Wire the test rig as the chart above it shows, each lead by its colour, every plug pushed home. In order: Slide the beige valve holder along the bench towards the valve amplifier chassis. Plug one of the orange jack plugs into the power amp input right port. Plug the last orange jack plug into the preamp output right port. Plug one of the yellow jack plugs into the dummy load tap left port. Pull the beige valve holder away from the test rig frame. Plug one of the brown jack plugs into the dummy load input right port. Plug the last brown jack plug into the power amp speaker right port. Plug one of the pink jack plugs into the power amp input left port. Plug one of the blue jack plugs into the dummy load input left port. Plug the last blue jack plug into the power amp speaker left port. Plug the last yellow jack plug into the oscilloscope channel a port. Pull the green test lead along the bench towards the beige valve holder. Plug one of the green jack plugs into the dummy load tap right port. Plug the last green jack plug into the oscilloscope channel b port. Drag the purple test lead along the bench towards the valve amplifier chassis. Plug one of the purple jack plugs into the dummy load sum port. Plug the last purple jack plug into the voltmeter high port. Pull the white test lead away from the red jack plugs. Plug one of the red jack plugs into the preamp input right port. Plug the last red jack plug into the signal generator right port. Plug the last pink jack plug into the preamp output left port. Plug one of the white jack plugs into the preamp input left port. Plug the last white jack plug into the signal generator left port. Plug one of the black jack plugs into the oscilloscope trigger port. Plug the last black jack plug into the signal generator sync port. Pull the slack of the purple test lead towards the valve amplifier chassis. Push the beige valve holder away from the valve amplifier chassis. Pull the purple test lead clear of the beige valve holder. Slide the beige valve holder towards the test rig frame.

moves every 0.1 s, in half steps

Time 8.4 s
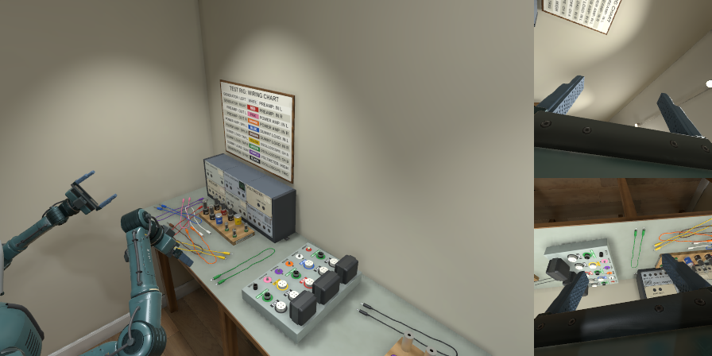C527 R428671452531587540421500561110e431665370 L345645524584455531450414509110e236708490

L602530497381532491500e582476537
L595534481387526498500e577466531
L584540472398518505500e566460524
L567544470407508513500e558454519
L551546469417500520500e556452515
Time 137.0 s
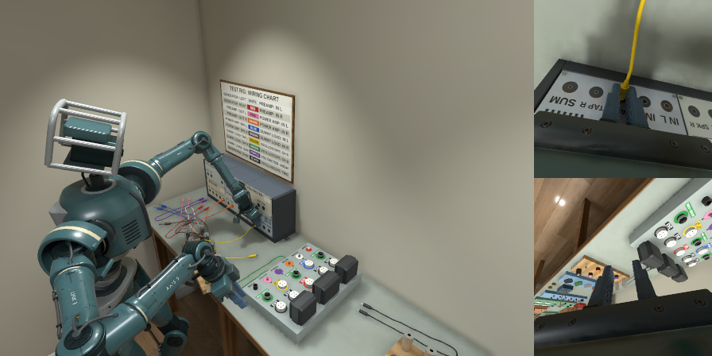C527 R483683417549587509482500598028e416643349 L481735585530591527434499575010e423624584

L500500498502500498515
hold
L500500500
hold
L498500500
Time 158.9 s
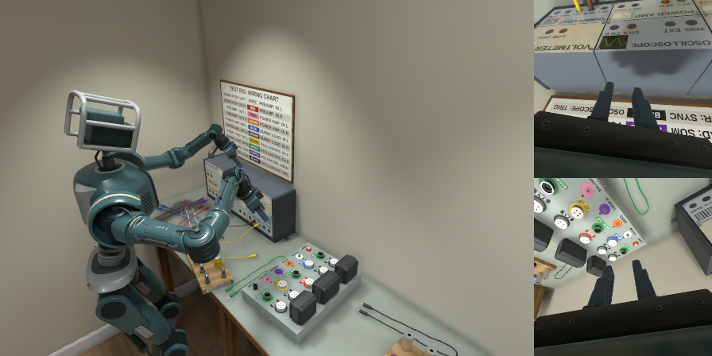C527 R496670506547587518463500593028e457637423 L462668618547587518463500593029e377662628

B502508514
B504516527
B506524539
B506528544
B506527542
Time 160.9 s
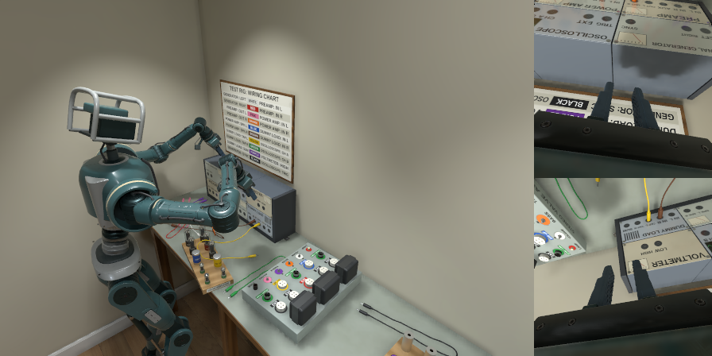C527 R479675552536587533432500573028e466639460 L436668651542587526447500585029e350662646

R431528537498464502500
R431530535500462500500
R429530535500462502500
R429530535498464502500e505508528
R431530533498464502500e503506532
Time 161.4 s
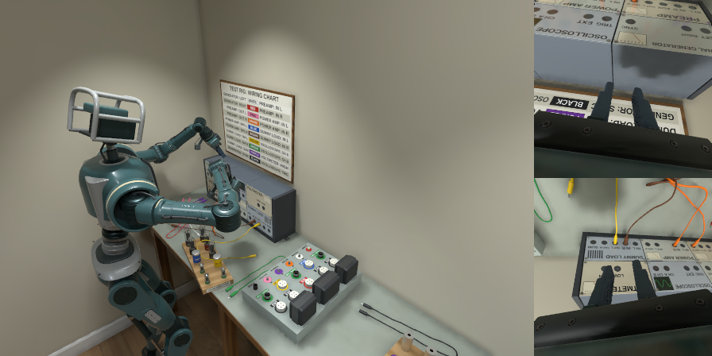C527 R460683562521588542411500545028e468643466 L436668651542587526447500585029e350662646

R431528533498462502500
R431528533498462500500
R429530533498462500500
R431530533498464502500
R431530533498464502500
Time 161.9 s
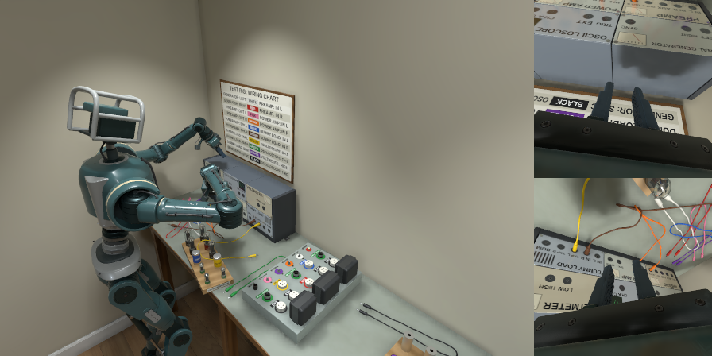C527 R441691571505589545401500511028e468647476 L436668651542587526447500585029e350662646

R431530533498464500500
R429530531498462500500
R429528531500462500500e495508551
R431528533500464500500e493508553
R431528531498464500500
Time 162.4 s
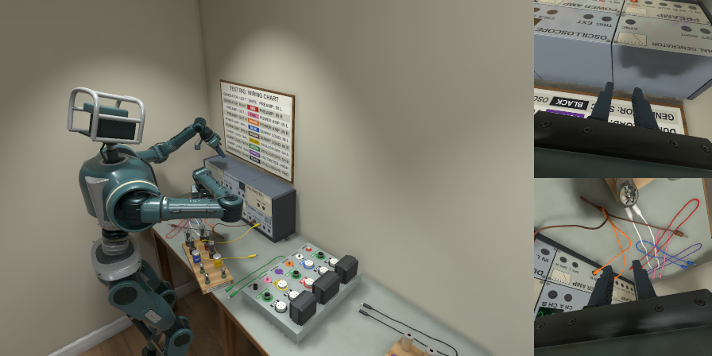C527 R421699580489590542403500475028e467651491 L436668651542587526447500585029e350662646

R431530531498464500500
R433528530498462500500
R433528530498462498500
R432530528500464498503
R430530529500464500500
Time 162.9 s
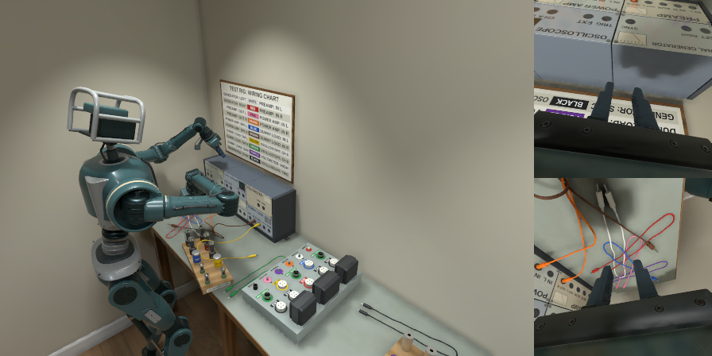C527 R402708588476591535418500443031e461656507 L436668651542587526447500585029e350662646

R430528529498464500500
R433528530498464498500
R433528530500464498500
R432530528500464498500
R434530526500464498500
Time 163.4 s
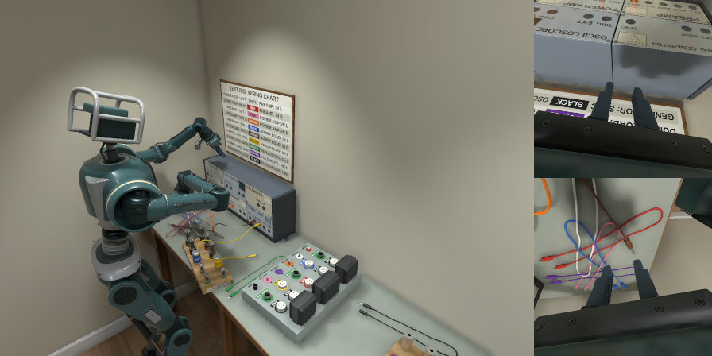C527 R383716596467592523443500418031e450661524 L436668651542587526447500585029e350662646

R442534525500468498500
R452542521500474500500
R469554513500482500500
R485558507500490500500e477522510
R494548503
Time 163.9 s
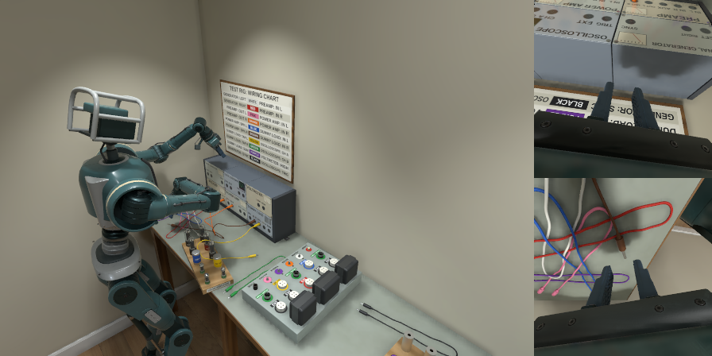C527 R373729600464592516459500409031e439668532 L436668651542587526447500585029e350662646

R500532500
R500516500
hold
hold
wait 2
R498512500500500500496
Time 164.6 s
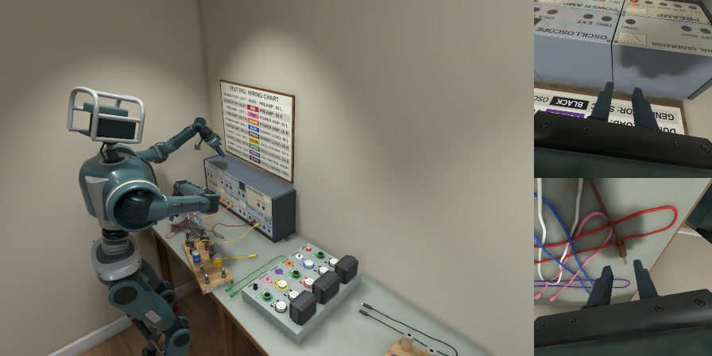C527 R373732600464592516459500409031e438670532 L436668651542587526447500585029e350662646

R494528503500500500490
R490540503
R490544505500498498500
R494542503
R496532500
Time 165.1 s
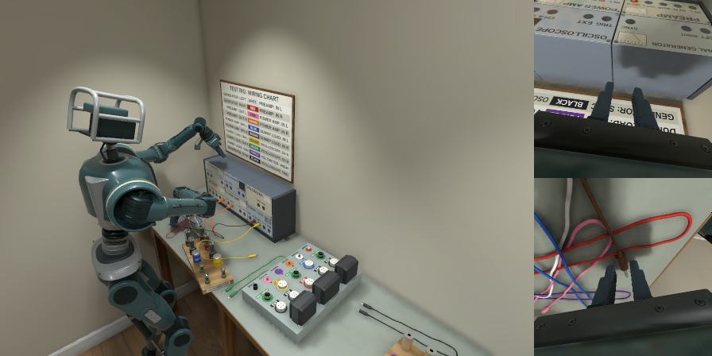C527 R371743601465592515460500408021e433675533 L436668651542587526447500585029e350662646

R500522500
R500516500
R500510500
R500506500500500500478
hold
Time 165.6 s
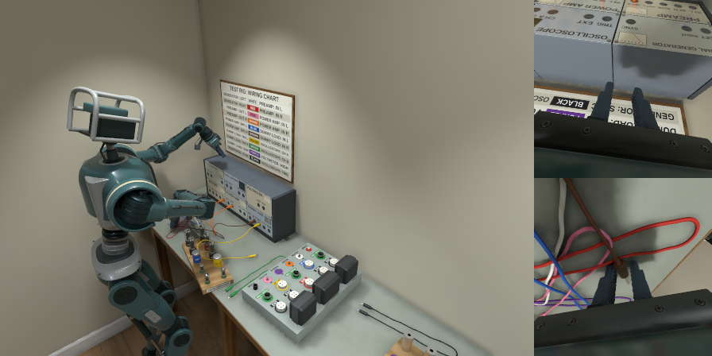C527 R371746601464592516460500408020e432677533 L436668651542587526447500585029e350662646

hold
hold
hold
hold
R500492500
R502474500
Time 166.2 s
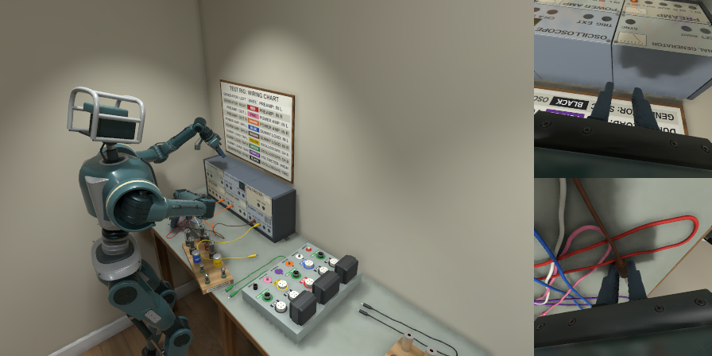C527 R371744601465592515460500408013e432676533 L436668651542587526447500585029e350662646

R504448502500504500500
R506430501500506500500e524460504
R514428505500514500500e528458499
R525434506500522502500e530464493
R535442507500528502500
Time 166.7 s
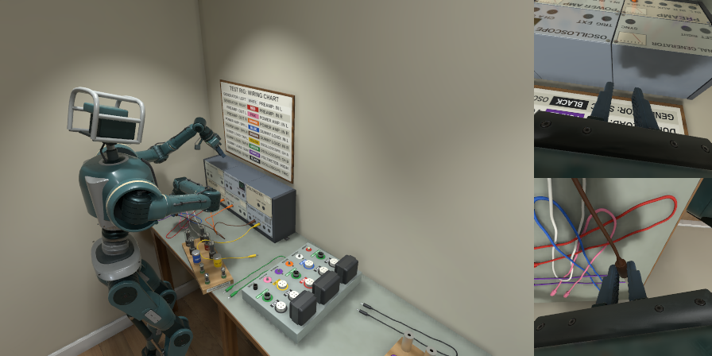C527 R375726602467592521448500415013e439667532 L436668651542587526447500585029e350662646

R539448506500534500500
R539452506500536500500
R539450508500536500500
R541450508498534500500
R541452508500534500500
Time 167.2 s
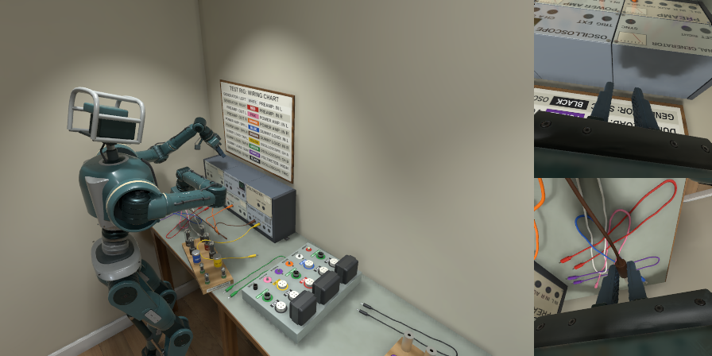C527 R387713604475592530423500437013e446660529 L436668651542587526447500585029e350662647

R541454506500536500500
R543456506500536500500
R547466504500536500500
R550480499500536500500
R552492497500534500500e516486482
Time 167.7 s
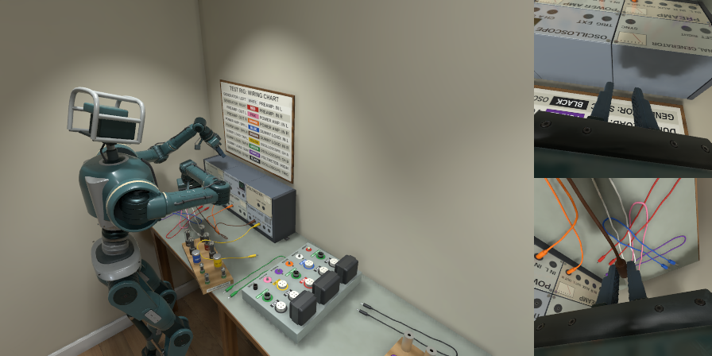C527 R399703605487592537406500467013e451654524 L436668651542587526447500585029e350662647

R554500495500534500500
R554504493498534500500
R556504493498536500500
R556504495500536498500
R556504493500534498500
